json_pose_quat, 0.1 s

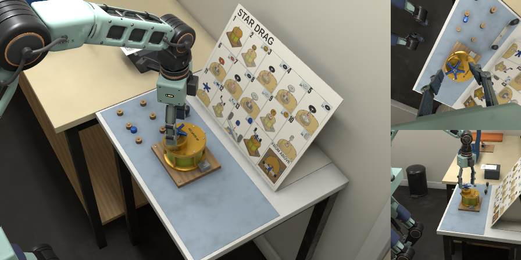R 554 0 928, 0 0 -100, 74 67 0, 76. Base. Camera 116 -679 1857, 38 52 -76, 81 -58 1
{"arm": {"position": [0.554, 0.000, 0.928], "rotation": [0.003, -0.405, -0.914, 0.000], "gripper": 0.076}, "base": [0.000, 0.000, 0.000]}

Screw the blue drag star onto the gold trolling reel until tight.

{"arm": {"position": [0.553, 0.000, 0.928], "rotation": [0.003, -0.180, -0.984, 0.000]}}
